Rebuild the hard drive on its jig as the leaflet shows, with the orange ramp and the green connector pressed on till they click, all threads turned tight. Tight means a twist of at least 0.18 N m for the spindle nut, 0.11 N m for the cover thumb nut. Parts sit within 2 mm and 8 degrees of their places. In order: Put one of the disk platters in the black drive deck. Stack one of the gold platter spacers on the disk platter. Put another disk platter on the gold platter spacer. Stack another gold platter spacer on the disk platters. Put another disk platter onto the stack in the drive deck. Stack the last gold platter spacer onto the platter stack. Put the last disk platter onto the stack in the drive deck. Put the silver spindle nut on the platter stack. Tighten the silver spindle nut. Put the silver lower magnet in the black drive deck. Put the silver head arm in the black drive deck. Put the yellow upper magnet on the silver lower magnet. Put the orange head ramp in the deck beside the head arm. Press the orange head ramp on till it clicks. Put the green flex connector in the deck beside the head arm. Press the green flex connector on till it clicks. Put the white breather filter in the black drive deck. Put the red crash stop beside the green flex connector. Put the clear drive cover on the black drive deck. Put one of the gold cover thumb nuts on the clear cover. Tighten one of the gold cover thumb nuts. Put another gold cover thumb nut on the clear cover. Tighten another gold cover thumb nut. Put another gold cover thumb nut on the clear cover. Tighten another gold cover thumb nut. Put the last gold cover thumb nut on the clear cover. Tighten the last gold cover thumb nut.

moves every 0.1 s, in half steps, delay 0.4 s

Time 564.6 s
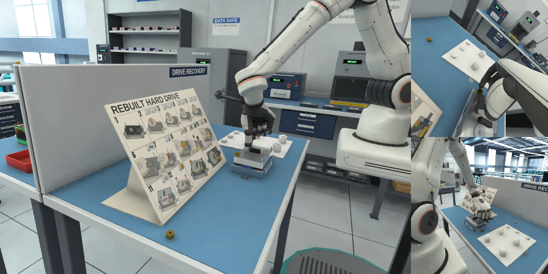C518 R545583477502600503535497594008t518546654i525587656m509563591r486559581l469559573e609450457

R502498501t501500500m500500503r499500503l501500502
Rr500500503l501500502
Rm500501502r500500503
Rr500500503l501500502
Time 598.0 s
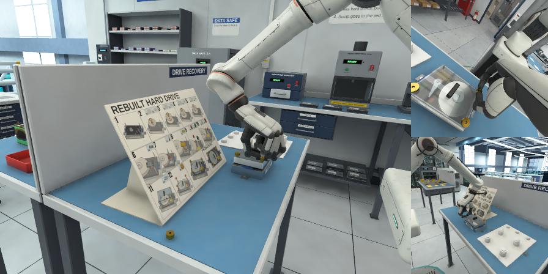C518 R548583437505600499589495454001t524551654i527582656m509564589r486560580l469559573e584460400

hold
hold
R502498501
hold
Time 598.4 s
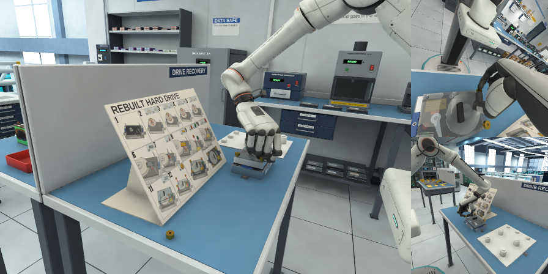C518 R547583438503600497543496410001t524551654i527582656m509564589r486560580l469559573e589462409

Rt505519491r500501499
hold
R502498501500500500500
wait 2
R503498499502496501500t503510496i501491496
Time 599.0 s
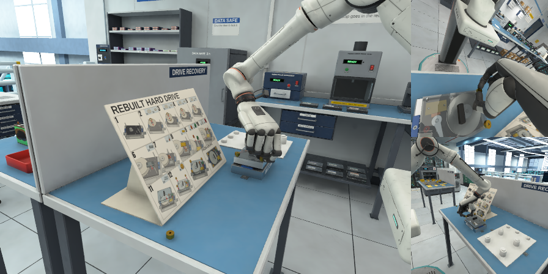C518 R547583438502600497543496410001t524551654i527582656m509564589r486561580l469559573e590462410

R503498499502490501500t500499500i500499500
R503498499500478500500i500501500
R503500499500464500500t500498500i500501500
R503500499500434500500i500501499
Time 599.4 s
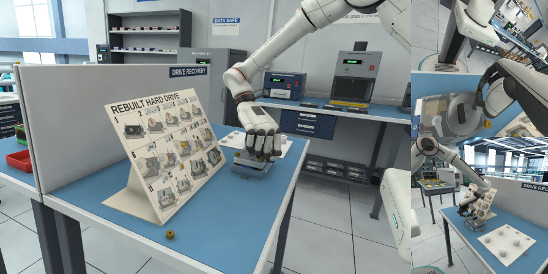C518 R547583438502600496544496410001t524551654i527582656m509564589r486561579l469559573e590462409

R504500498500406500500t500497500i500502499
R502500497501394498500i500502499
R503498495501390498500t500497500
R503498495501390498500t500499500i499501500m500499505r500499502l500499502
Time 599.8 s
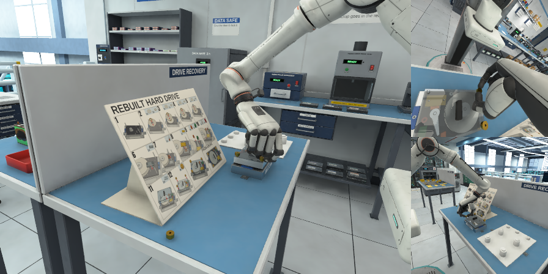C518 R547583438502600497557496418004t524549654i527585657m509564589r486561579l469559573e588462408

R504498498503390499500m500499508r500497509l500499505
R504498500503390499500m500499508r500499507l500498504
R504496500503390499500m500500509r500499504l501498507
R504496500503390499500i499500500m500500508r500500503l501498506
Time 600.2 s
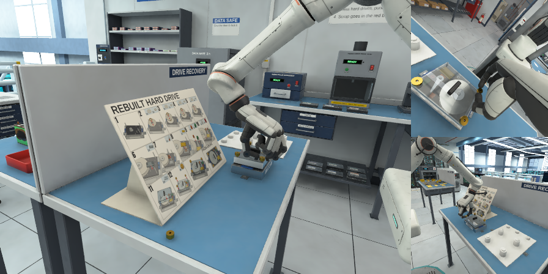C518 R548583438503600498598497480008t524546654i527587656m509564589r486561579l469559573e585459397

R504498500502392501500l500500504
R504498500502392501500r500500503l501500503
R506498499502396501500m499500502r500500503
R505498496502436501500r500500503
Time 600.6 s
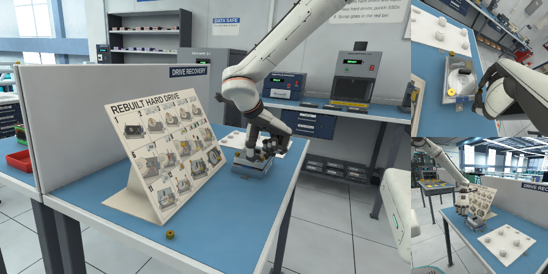C518 R548583438503600501580497560008t524546654i526587656m509562599r486559587l469557578e593448385

Rl500499501
R501500498501498503500r500499502
hold
Rl501500500
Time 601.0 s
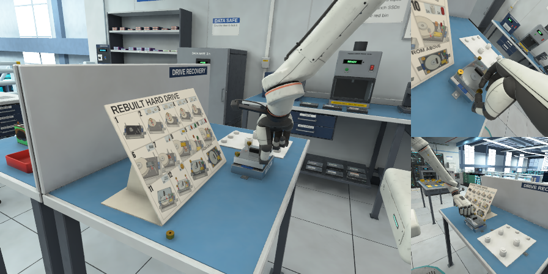C518 R548583439502600502512497599008t524546654i525587656m509562605r486558590l470556583e609439378

hold
hold
Rt500505500i500495500
hold
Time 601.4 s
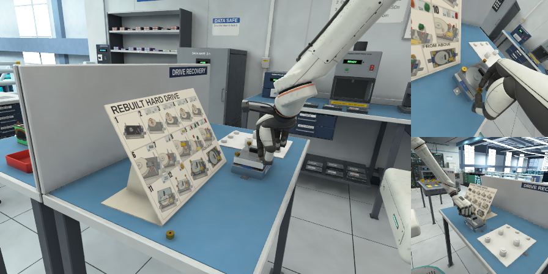C518 R548583438501600503502497600008t524546654i525587656m509562605r486557593l469555584e612439377

Ri501495500
Rt501501499i501497498
Rt501508496i502490495m500500496r500500497l500501497
Rt502516492i503484491r500500496l501500496
R500498500500522500500t502518491i503482490m500500495r500500496l501501496
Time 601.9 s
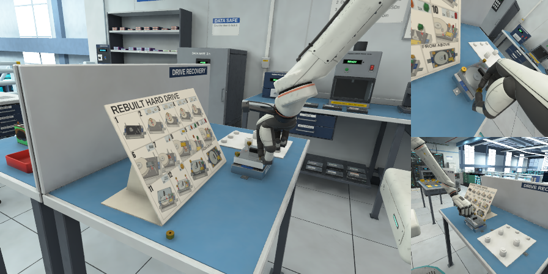C518 R549583438500600503503497600003t524549655i525585657m509562605r486557593l470555584e612439377

R500496500500564500500t502518492i503482491m500500495r500500496l501501496
R498496499500592500500r500500496
R498498499500600500500t503519491m500500496r500501496l500501497
R498498499498600499500m500500496r500501496l500501497
R498498499498602499500
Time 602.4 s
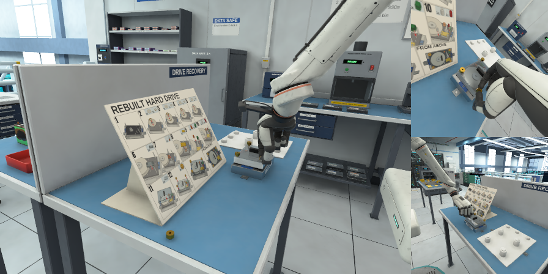C518 R549583438501600503524497597000t524550654i526582656m509562600r486557589l470556580e607440378

R498498499498600499500t504519490m500500496r499501496l500501497
R497498501497598501500m500500496l500501497
R499498502499602502500
R499498502499600502500m500501497r500502498l500501498
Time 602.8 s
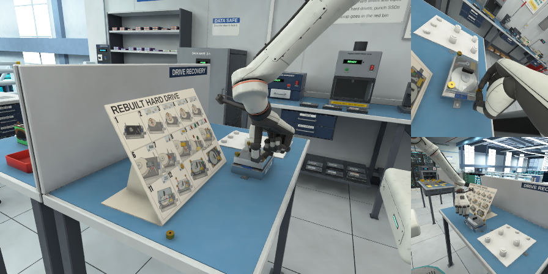C518 R548583438503600503579496561000t523551654i526582656m509562595r486558584l470558576e595447383

R499498502499600502500
R501498503499600502500
R500498504499598502500
R500498504498600503500
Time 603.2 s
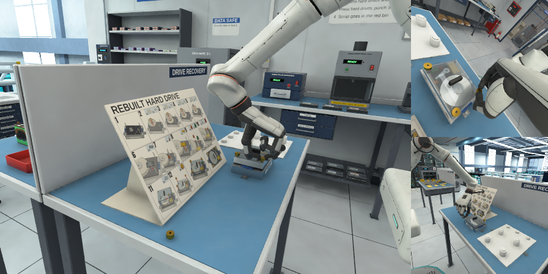C518 R548583437505600501599496489000t523551654i526582656m509562591r486559581l469559573e585457394

R502498504500580504500
R503498502501538503500
hold
R502498501501500503500
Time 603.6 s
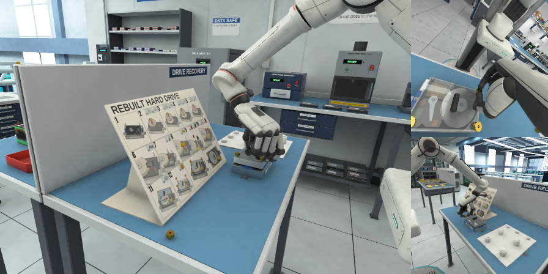C518 R547583437504600497558495419001t523551654i526582656m509563589r486560580l469560572e587463408

hold
hold
R502498501500496500500t503510496i502491496
R502498501500490500500t500500499i500499500
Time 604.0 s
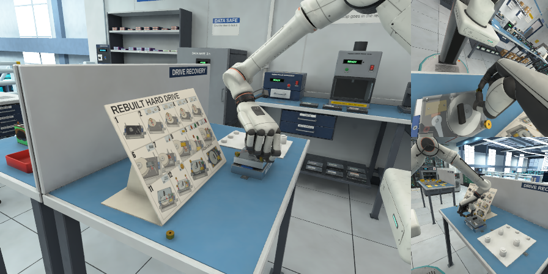C518 R547583438503600497543496410001t523551654i526582656m509563589r486560580l469560572e589462410

R502498501502478501500t500499500i500501500
R503498499502464501500t500498500i500501499
R504500498500434500500t500498500i500501499
R504500498500404500500t500497500i500501499
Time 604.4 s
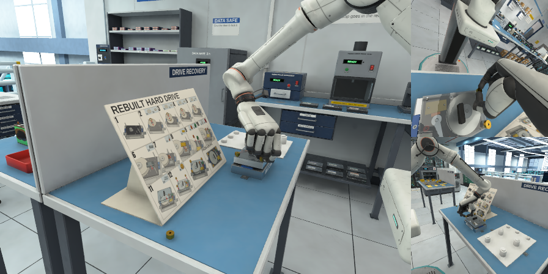C518 R547583438503600496546496411001t523550654i526583657m509563589r486560580l469560572e589462409

R502498497501392498500t500497500i500502500
R502498497501390498500
R504498498503390499500m500499504r500499502l500499502
R504498498503390499500t501500500m500499508r500496505l501496504
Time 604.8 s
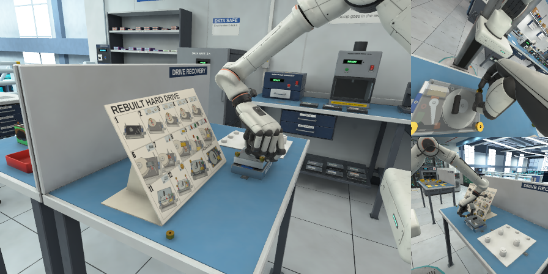C518 R548583438502600497575496434005t523548654i525585656m509563589r486560580l469560572e587462406

R504496498504390498500m500501510r500498508l500498506
R506498499503392499500m500500509l502497506
R504498500503392499500m500500503r500500504l501499508
R504498500503388499500m500500503r500500503
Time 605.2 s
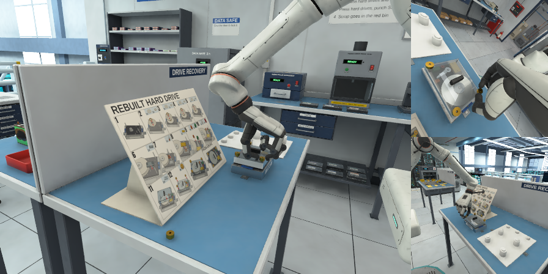C518 R548583438503600499599497512008t523545654i525587656m509562591r486559581l469559573e585456394

R504496500502390501500m500500503r500500503
R504498500502398501500r500500503
R505498496502438501500m500500503r500500503
R503500495501480503500r500500503
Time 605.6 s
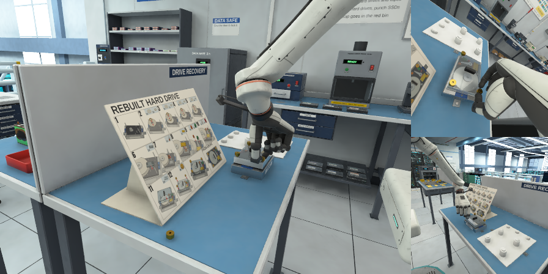C518 R548583438503600502559497581008t524546654i525587657m509562600r486557589l470555582e596446382

Rm500500502
hold
R503498499500500500500
hold
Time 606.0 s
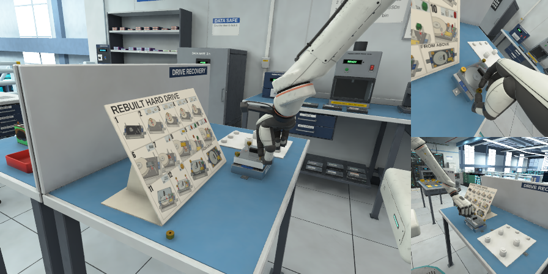C518 R549583438501600503503497600008t524546654i525587657m509562604r486557592l470555584e611439377

hold
hold
Rt500505500i500495500
hold
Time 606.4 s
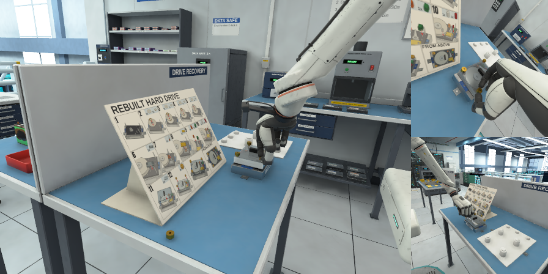C518 R549583438501600503503497600007t524546654i525587657m509562605r486557594l470555584e612439377

Ri500495500
Rt501501499i501497498
Rt501508496i502490495m500500496r500500497l501501498
Rt502516492i503483490m500499495r500500496l501501496
R502500501500522500500t502518492i503482490r500500496
R500498500500564500500t503518492i504482490m500500495r500500496l501501496
R498500499500592500500i503483491m500500495r500500496l501501497
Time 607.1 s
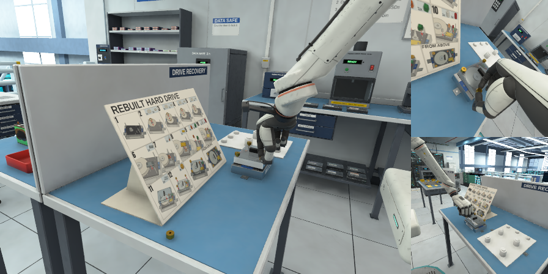C518 R549583438501600503503497600003t524549654i526585657m509562605r486557594l470555584e612439377

R498502499500602500500t504519491r500500496l500501497
R497502501498602499500m500500496r500501496l500500497
R497502501498602499500m500500496r499501496l500501497
R497502501498600499500
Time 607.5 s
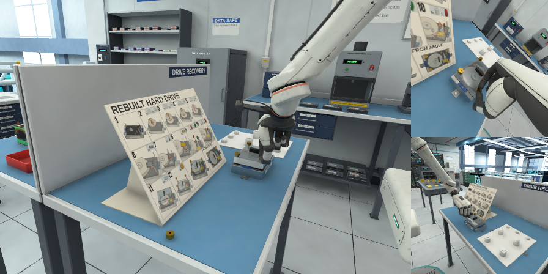C518 R549583438501600503533497594000t523550654i527582656m509562599r486557588l470557579e603442379

R497502501498602499500m500501496r499501496l500501497
R498502503499602502500
R500502504499600502500
R500502504499602502500t505519490m500502499r500502499l500501499
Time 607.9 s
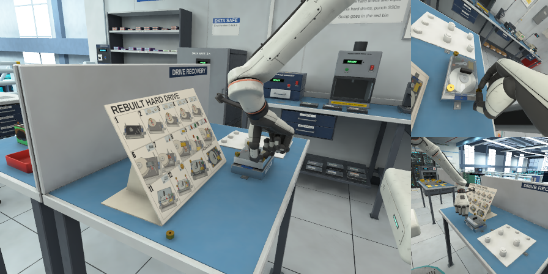C518 R549583438503600502584496554000t523550654i526582656m509562594r486558584l470558576e592449385

R500502504499600502500
R501502506499602502500
R501502506499602502500
R503502507498578503500
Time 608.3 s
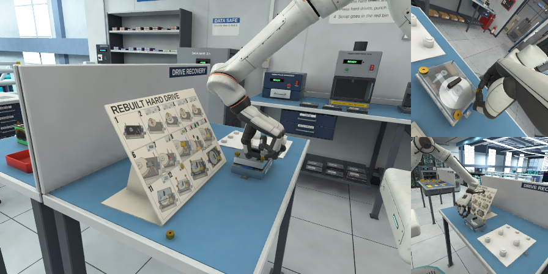C518 R548583437504600500598496480001t523550654i526582656m509562590r486559580l469559573e584459397

R504502505498538503500
hold
hold
R503502502502500501500
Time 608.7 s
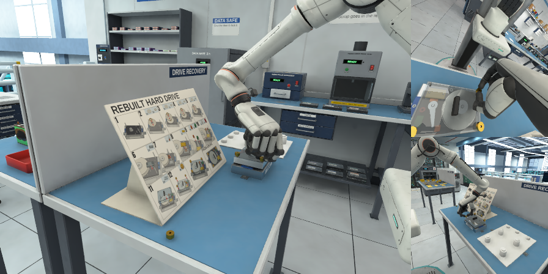C518 R547583437504600498558496419001t523550654i526582656m509564589r486560580l469560572e587462408

hold
hold
R505502503500496500500t503514493i502487494r500501499
R505502503500490500500t501505498i501495498
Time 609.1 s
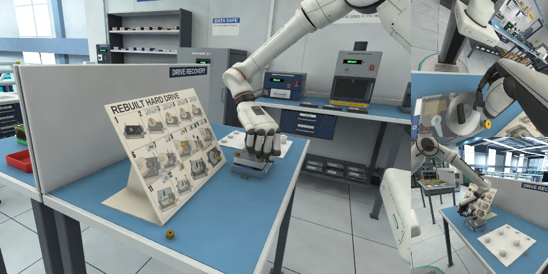C518 R547583438503600496543495410001t523550654i526582656m509564589r486560580l469560572e590462410

R505502503500478500500t500499500i500501500r500499500
R503502502500464500500t500498500i500501500r500499500
R503502499502434501500t500498500i500501500
R504500498502404501500t500497500i500501499
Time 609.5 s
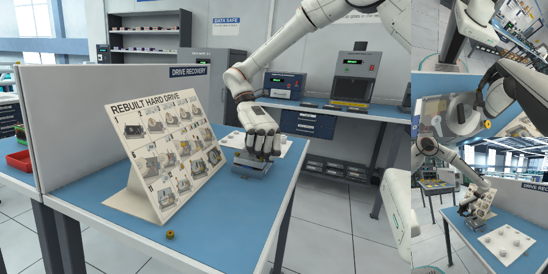C518 R547583438503600497544496410001t523550654i526582656m509564589r486560580l469560572e590462409

R504498498500392500500t500497500i500501499
R502498497501388498500
R503498499501390498500i500501500m500499503r500499502l500499502
R503496499503390499500t501500501i500501501m500499508r500496504l501498505
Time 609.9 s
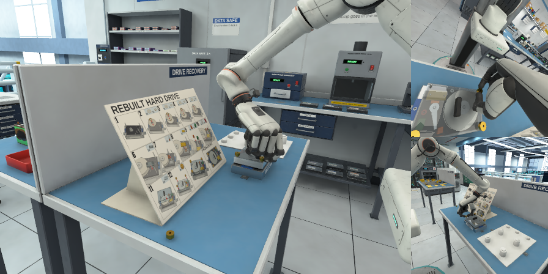C518 R547583438503600497569496427005t523549654i525585657m509564589r486560580l469560572e586462406

R504496500503390499500m500499508r500498508l502496506
R504496498503392499500t501500500m500500509l501498507
R503498499503388499500i500501500m500500503r500500504
R503496502503388499500m500500503r500500503l500500504
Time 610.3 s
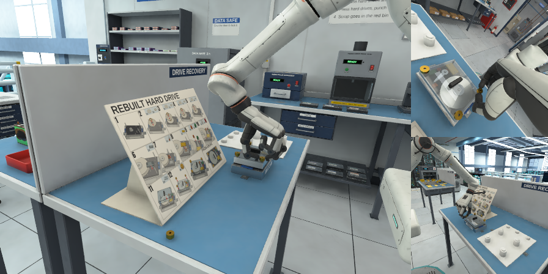C518 R548583438503600499600497501008t523546654i525586656m509564590r486560580l469559573e585457394

R503496502502390501500m499500503r500500503
R503498499502398501500r500500503l500500502
R505498496502436501500m500500503r500500503l501500502
R503498495501478503500r500500503
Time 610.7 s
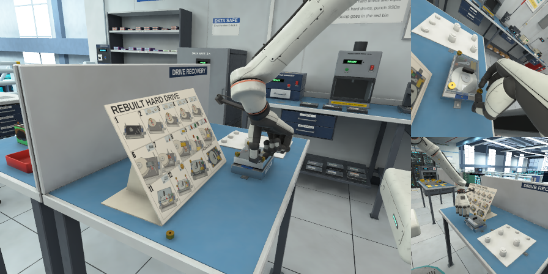C518 R548583438503600501567497574008t524546654i525587657m509563600r486557588l469556580e596446382

R500498500m500499502
hold
hold
hold
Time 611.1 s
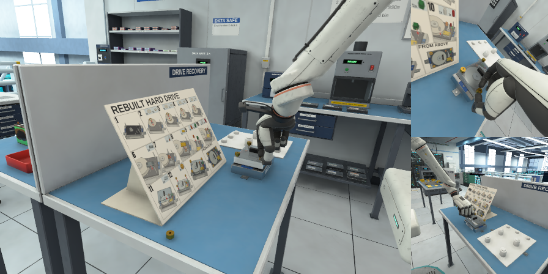C518 R549583438502600502504497600008t524545654i525588657m509563603r486557592l469556583e611439377

Rt500505500i500495500
hold
Ri500495500
Rt500498500i500499500
Rt501505497i501493496m500500499r500500498l500500499
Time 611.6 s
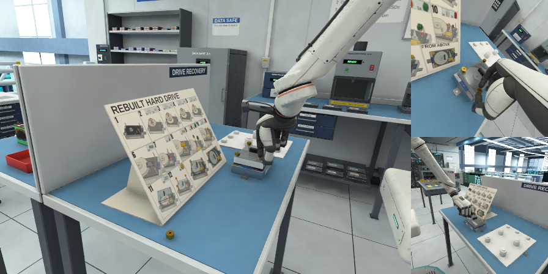C518 R549583438501600503503497600008t524546654i525588656m509562605r486557594l470556584e612439377

Rt502513494i503486493m500500496r500500496l500500496
Rt503519491i504482490m500500495r500500496l501500496
Rm500500495r500500496l501501496
R500498500500522500500t502518492i502483491m500500495r500500496l501501496
R498496499502562501500t503518492i501483491m500500496r500500496
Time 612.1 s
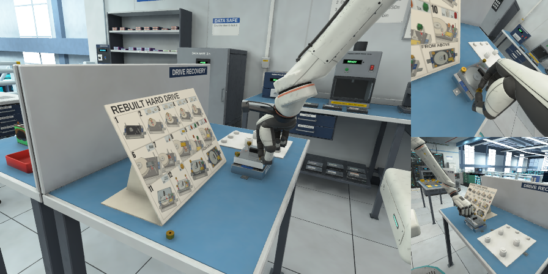C518 R549583438501600503503497600002t524549654i526583656m509561604r486557593l470556584e612439377

R499496497501592498500m500500496r500501496l500501497
R499498497498602499500i503483490m500500496r499501496l500501497
R499498497498602499500m500500496r499501496l500501497
R499498497498602499500m500501496r499501497l500501497
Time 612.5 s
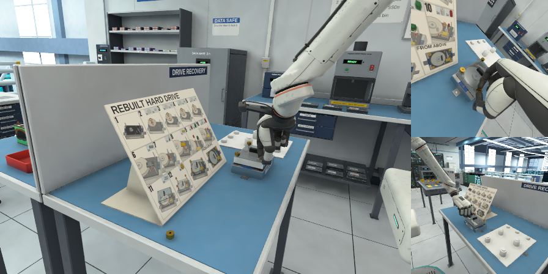C518 R549583438501600503516497599000t523550654i526581656m509561597r486557587l470557578e610439377

R499498497498602499500
R498498499499600502500m500502498r500502498l500501498
R498498499499600502500
R500498500497600501500
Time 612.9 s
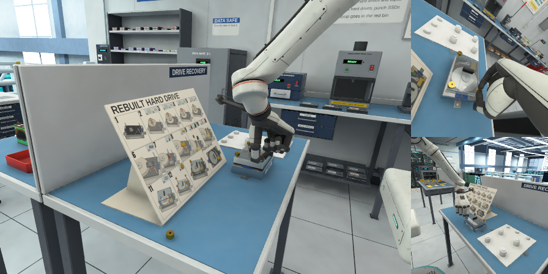C518 R548583438503600503579496561000t523551654i526582656m509562592r486558582l470558574e595447383

R499498502497602501500t505518491r499502499
R499498502499602502500
R499498502499600502500
R501498503499600502500
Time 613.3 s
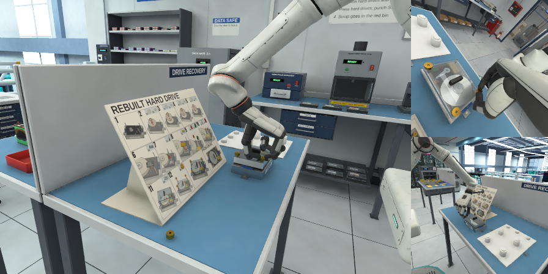C518 R548583437504600501599496491001t523551654i526581656m509564590r486559580l469559572e585456393

R501498503499576502500
R502498501498538503500
hold
hold
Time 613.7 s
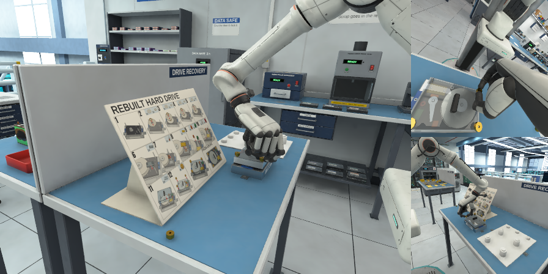C518 R547583437504600498565496424001t524551654i526582656m509564589r485561579l469560572e586462406

hold
R502498501
hold
hold
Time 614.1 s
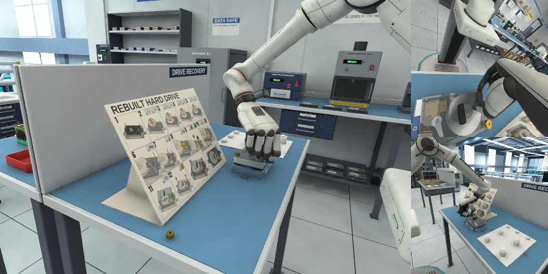C518 R547583438502600497543496410001t524551654i526582656m509564589r485561579l469560572e590462410

R502498501500496500500t502509496i502491495
R502498501500490500500t500500501i500499500
R503498499500478500500t500499500i500501500
R503498499502462501500t500498500i500501500
R504500498502432501500t500498499i500501499
R504500498501406498500t500497499i500501499
R502498497501394498500i500501499
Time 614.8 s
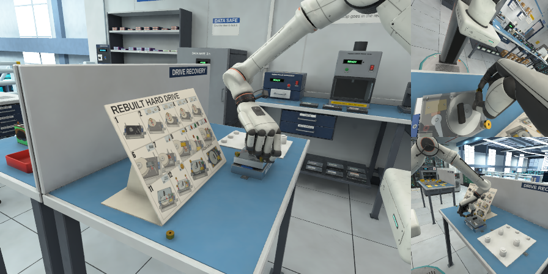C518 R547583438502600496546496411002t524550654i526583657m509564589r485561579l469560572e589462409

R502498497501390498500t500498500
R505498496502388497500t500501500
R504498498504388498500i499501500m500499504r501499502l500499502
R503498499503392499500t500500501m500499508r501495505l501496504
